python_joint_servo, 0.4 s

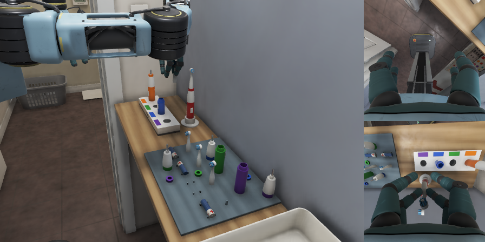R joints 87 46 -79 83 91 -103 -17, 519 -253 213, -11 2 -99, 58 82 -5, 23, tips 19 -20 131, 19 20 132, -19 10 129, -19 -11 129. L joints 101 11 -79 115 -74 97 16, 283 -35 278, 0 0 -100, 0 -100 0, 112, tips 19 66 131, 19 -66 131, -19 -66 131, -19 66 131. Torso joints 766. Base. Camera -175 -763 494, 73 48 -48, 56 -83 2
right.servo_j([1.526, 0.799, -1.383, 1.448, 1.596, -1.793, -0.298])
right.gripper.move(0.023)
right.move_thumb(0.019, -0.020, 0.131)
right.move_index(0.019, 0.020, 0.132)
right.move_middle(-0.019, 0.010, 0.129)
right.move_ring(-0.019, -0.011, 0.129)
left.servo_j([1.764, 0.195, -1.372, 2.014, -1.297, 1.701, 0.285])
left.gripper.move(0.112)
left.move_thumb(0.019, 0.066, 0.131)
left.move_index(0.019, -0.066, 0.131)
left.move_middle(-0.019, -0.066, 0.131)
left.move_ring(-0.019, 0.066, 0.131)
torso.move(0.766)
base.move(0.000, 0.000, 0.000)

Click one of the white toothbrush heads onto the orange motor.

right.servo_j([1.587, 0.414, -1.418, 1.127, 1.550, -1.748, -0.147])
right.move_index(0.019, 0.020, 0.131)
right.move_middle(-0.019, -0.008, 0.119)
right.move_ring(-0.019, 0.007, 0.119)
left.servo_j([1.764, 0.195, -1.374, 2.016, -1.298, 1.698, 0.285])
